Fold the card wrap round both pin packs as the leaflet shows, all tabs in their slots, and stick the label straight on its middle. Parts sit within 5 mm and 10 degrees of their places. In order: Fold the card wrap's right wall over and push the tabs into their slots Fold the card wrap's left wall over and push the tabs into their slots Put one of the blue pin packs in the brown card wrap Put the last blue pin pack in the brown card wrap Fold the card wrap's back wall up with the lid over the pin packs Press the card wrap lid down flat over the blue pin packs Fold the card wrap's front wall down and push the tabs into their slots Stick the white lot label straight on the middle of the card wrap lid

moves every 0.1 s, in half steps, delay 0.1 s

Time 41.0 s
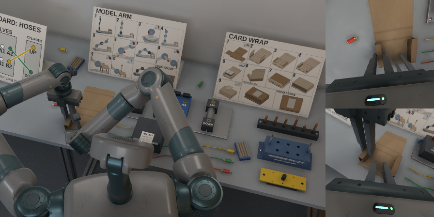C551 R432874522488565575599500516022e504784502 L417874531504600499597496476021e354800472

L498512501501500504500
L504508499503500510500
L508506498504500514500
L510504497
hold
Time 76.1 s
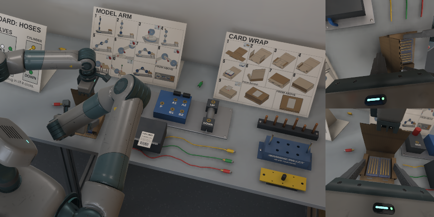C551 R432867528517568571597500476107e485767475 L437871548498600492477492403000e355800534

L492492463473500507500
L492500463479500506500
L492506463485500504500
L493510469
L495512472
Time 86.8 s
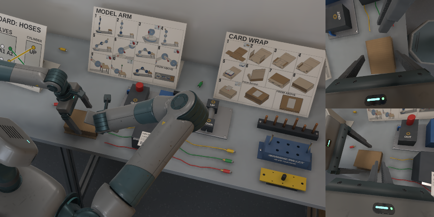C551 R452853515485579560597522495007e526751448 L432865527528596507477514404111e329802531

R552434463508444438509e494416448 L494470514490500494467
R562444454507442436500e515442442 L491486527484500488500
R571456449507440434504e523456442 L490494538481500484461
R574468446505440434500e534472441 L487498545478500481500
R576474444502440433505e549494443 L487496549476500480466
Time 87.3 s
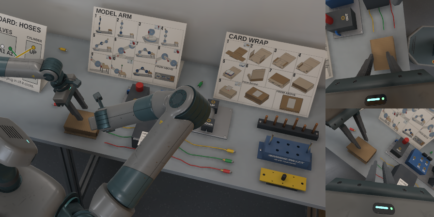C551 R463843507496580560592479534020e528738437 L430861532536593498478506403042e322803529

R578482443500440434500e555510443 L488496547476502482500
R579486441498440432506e555514443 L489496542479502483486
R581492440494440433500e557520443 L491496536484500486500
R581496440488440435500e557526443 L493496527487500489500
R579504441482442441500e557528443 L496496516492500492500
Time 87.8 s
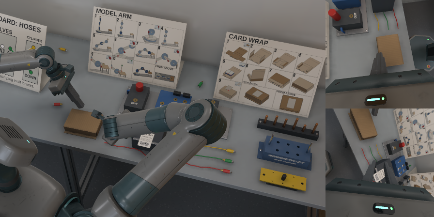C551 R479840495507580560552446566032e539741425 L428861541546588484477494403000e316807526

R576514444477446446500e550528447
R565528451480462464500e550542455
R551538459483478482500e552558463
R539540469488490495500e546558471
R527534478492496500500
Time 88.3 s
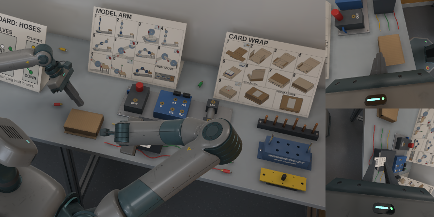C551 R491845486512585552521447582032e549749415 L428861542547586482477493403000e316807526

R517522485 L499498498
hold
hold
hold
hold
R501510504502500499500
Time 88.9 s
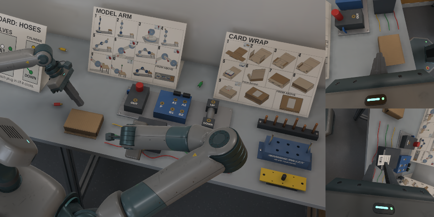C551 R494848485511586551521448583032e552752414 L428861542547586482477493403000e316807526

R503520512504500499500
R504532522508500498500
R505538528514502496500e514564529
R507542531517502495500e519584530
R508540529517502495500e516586527
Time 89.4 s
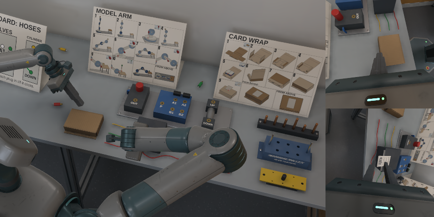C551 R494853489513583554520444581032e554761418 L428861542547586482477493403000e316807526

R507534525514500496500
R505524519
R503504512
R502486506
R500478500
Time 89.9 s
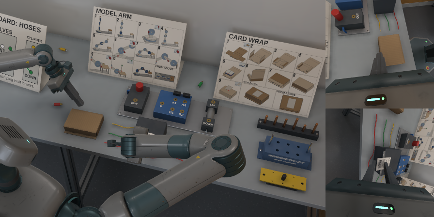C551 R495859493514579560519439577032e555769420 L428861542547586482477493403000e315807526

R499480498
hold
hold
hold
R499498498500500500468
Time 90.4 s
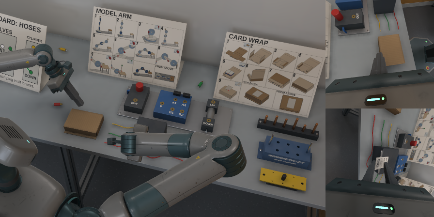C551 R495856493514579560519439577032e555767419 L428861542547586482477493403000e315807526

hold
hold
hold
hold
hold
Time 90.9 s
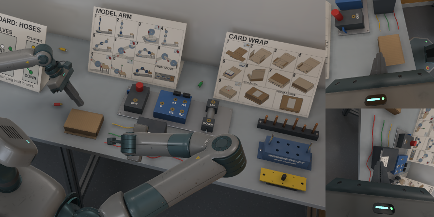C551 R495856493514579560519439577000e555767419 L428861542547586482477493403000e316807526

hold
R501490504
R502480508
R504466515
R505458517e488468495
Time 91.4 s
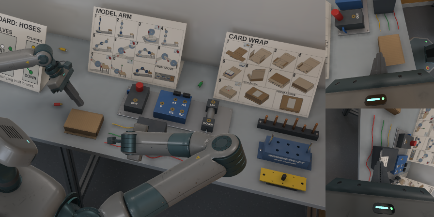C551 R496854494514579560519439577000e555765419 L428861542547586482477493403000e316807526

R504450515e487458491
R500442516
R486438516
R462436521
R432438531e443448557
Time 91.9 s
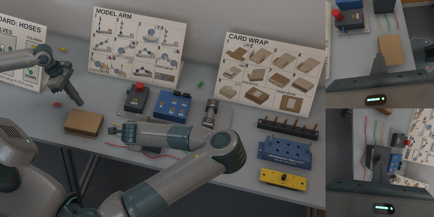C551 R495844498514579560519439577000e552756418 L428861542547586482477493403000e315807526

R405444541e423444583
R381458551e403450608
R366474555e390464621
R357486560502498499500e381478624
R353494561e376488621
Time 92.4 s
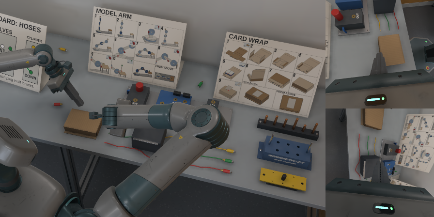C551 R475835507515579560519439577000e533747438 L428861542547586482477493403000e316807526

R353502561e372498614
R354508559500496500500e371508606
R358528558e374524599
R367548553e380542593
R391570542e399560584
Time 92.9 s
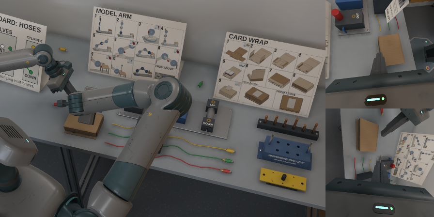C551 R446838520514579560517439577000e507748459 L428861542547586482477493403000e316807526

R418582533502498501500e420570570
R444580522e442566553
R461570515
R477544506
hold
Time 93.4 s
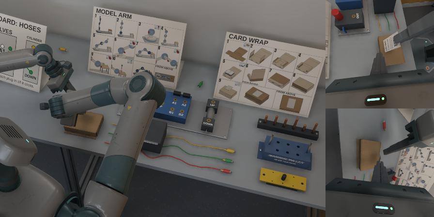C551 R432853526514579560517438577000e495759470 L428861542547586482477493403000e316807526

hold
hold
hold
hold
hold
hold
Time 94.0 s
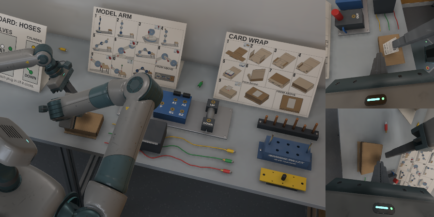C551 R431854526513579560517438577000e494760470 L428861542547586482477493403000e316807526

hold
R502498499
R502502499
R502508499
R501512498
R499518490 L501500489
R497522482 L503502482
R496528476 L503506472500498500500
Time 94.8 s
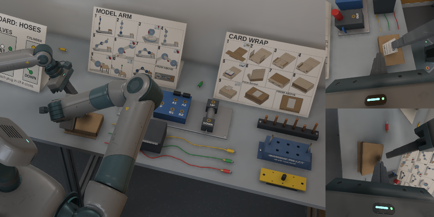C551 R431857526513579560517438577000e494762471 L428861541547586482477493403000e315807526

R496530476 L504506470
R497534480 L502506470
R497534482 L504506476
R499526488 L503504482
R500516492
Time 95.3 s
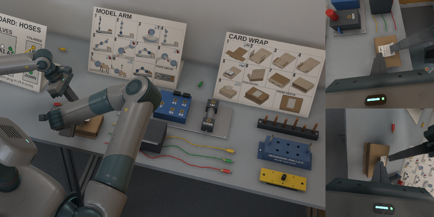C551 R430864522513579560517438577000e493767473 L428863536547586483478493403000e315808526

hold
hold
hold
hold
hold
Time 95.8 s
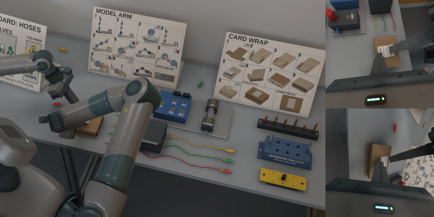C551 R430865522513579560517438577000e493768473 L428863536547586483478493403000e315808525

L499496498
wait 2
L511506487504498499500
L521518480
L520524476506498498500
L514524482506500500500
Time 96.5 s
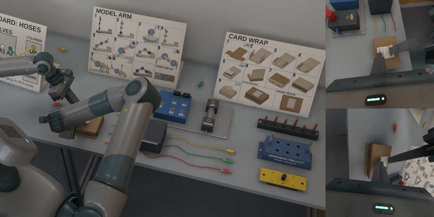C551 R430865522513579560517438577000e493768473 L430865534548586485479494402000e315810526

L505516488506500498500
R501496498500500500514 L502510493506500498500
R502494499500500500513 L503508495506500498500
R502492499 L501508498506500500500
R499492488
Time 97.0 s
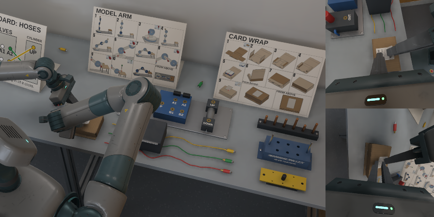C551 R430864522513579560517438577013e493768473 L431867532549586488479499402000e315810525

R495494474e494492500 L500504500
R493494460e492492500 L500496500
R493490452e494490500 L499488498
R504482453e505484495 L500484492
R520476461e519478486 L499482482
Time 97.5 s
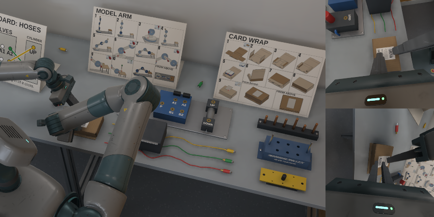C551 R429863516513579560517438577013e493766473 L431866532548587489479499402000e315810525

R543468474 L495486466e491490498
R560464486498500501506 L492492455
R574460498494500502500 L491500453
R582460504488500503511 L493506458
R586462510481500505500 L494512471
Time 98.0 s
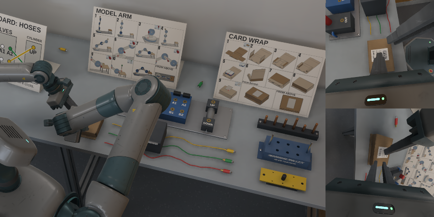C551 R440856513513580558517440578029e504759466 L430865525548587489479500402000e313809525

R586462512474500505511 L498514484
R582466511472500505500e573466441 L500514492
R571468510474500505500 L501512496
R558474507479500506500
R545478504485500504500 L499508496500500500500
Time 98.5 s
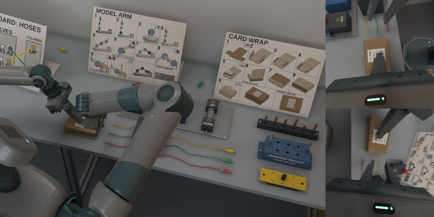C551 R456850516510589544519455587040e519753455 L429867524549587490479500402000e312810524

R530486502490500503500
R516492500494500502500
hold
hold
hold
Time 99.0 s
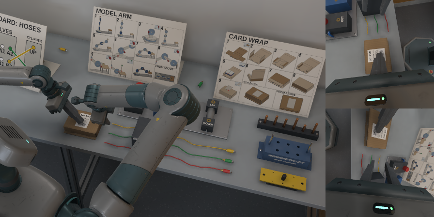C551 R459848516508591540520459589040e522752452 L429867524549586490479500402000e312810524

hold
L499492496
L499476496
L496454499
L486434504500500500514
L458428514500500500513
L428428526500500500528
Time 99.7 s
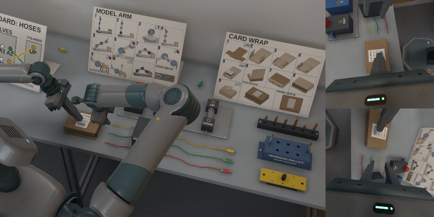C551 R459849516509591540520460589040e522752452 L428860524549587489479500402014e310806524

L405438532
L400448536500500500533e420470458
L413460530
L432470523
R501500498 L458482514
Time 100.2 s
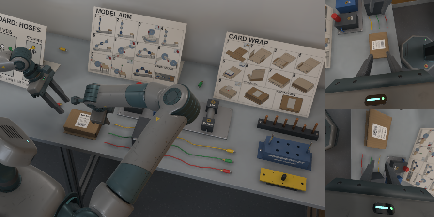C551 R459848516509591540519459589040e522752452 L411849530549586489479500402051e295801516

L479488506
hold
hold
hold
hold
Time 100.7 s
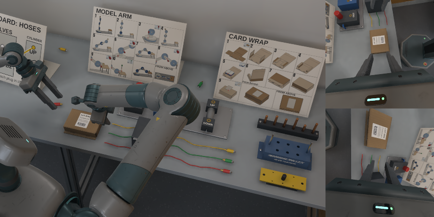C551 R459849516509591540520459589040e522752452 L407848532549586489479500402051e293800515

hold
hold
hold
hold
hold
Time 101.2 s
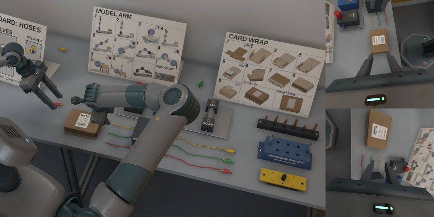C551 R459849516509591540520459589040e522752452 L406848532549587489479500402051e293800515

hold
hold
hold
hold
hold
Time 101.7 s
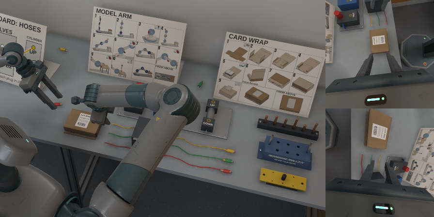C551 R459849516509591540520459589040e522752452 L406848532549587489479500402051e293800515

done
